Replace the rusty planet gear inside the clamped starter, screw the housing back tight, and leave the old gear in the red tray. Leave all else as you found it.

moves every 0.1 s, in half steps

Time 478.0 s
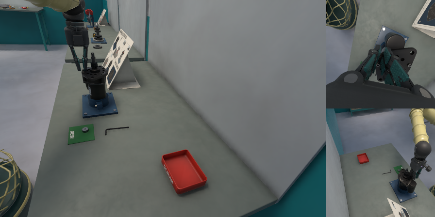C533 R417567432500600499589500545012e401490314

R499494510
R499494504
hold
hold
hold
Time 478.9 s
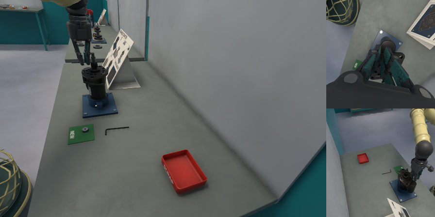C533 R418562438500600500583500556012e402489321

R558504543501444501500e525532544
R558508522501452501500e518530524
R537514506501472499500e513524509
R514520499501488499500e507514501
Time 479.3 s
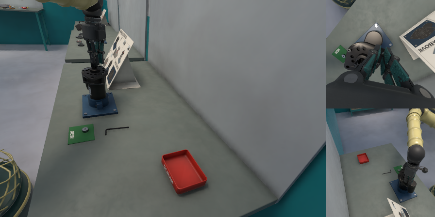C533 R430564445499600500556501583012e406496328

R501516499e503506497
hold
hold
hold
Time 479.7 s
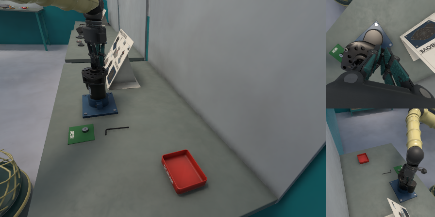C533 R430566445500600500554500584012e407496328

hold
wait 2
R507504495
R515510492
R518508495
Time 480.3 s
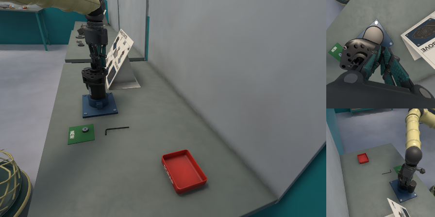C533 R432567444500600500554500584012e407497327

R520502499
R528500493
R536500486
R543500482
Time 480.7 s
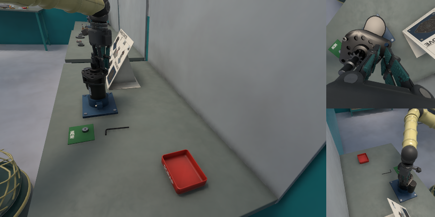C533 R438567441499600500555501584014e407498326

R541502481e503512484
R530502478e503512481
R520502480e500506482
R501502490e499500486
